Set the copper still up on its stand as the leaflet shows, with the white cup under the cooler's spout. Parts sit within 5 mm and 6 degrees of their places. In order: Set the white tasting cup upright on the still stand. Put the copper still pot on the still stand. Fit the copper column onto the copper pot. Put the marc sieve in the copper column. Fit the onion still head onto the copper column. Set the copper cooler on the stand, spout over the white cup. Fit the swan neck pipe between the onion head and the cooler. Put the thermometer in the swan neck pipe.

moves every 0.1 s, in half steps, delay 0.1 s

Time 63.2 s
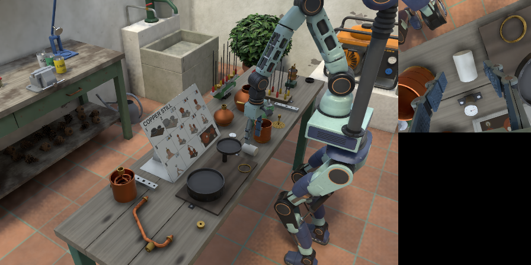C535 R561734573499600500435500424072e607590590

R499498502
R495488509497500497500
R490478518494500492500
R484466526489500486500e504506549
R475456528485500481500e499512558
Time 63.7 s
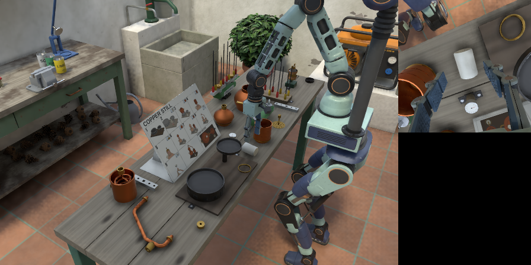C535 R560731575502600498435500424072e608590593

R463458533480500475500e481528563
R452464536479500473500
R450484535478500475500
R456504529480500477500
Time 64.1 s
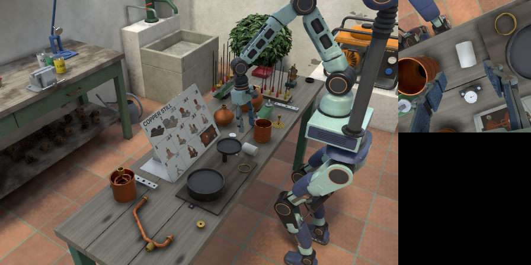C535 R553722582519597484435500424072e604596606

R473532515483500478500
R489554501485500481500
R502558492486500483500
R509548490489500488500
